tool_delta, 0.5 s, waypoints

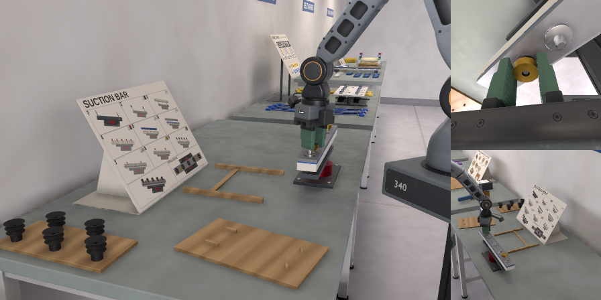R 229 281 1089, 0 100 0, 82 0 58, 27. Base. Camera 416, 0 27 96, 100 0 0

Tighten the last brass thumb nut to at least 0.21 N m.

R500500499500500625494 B500500500
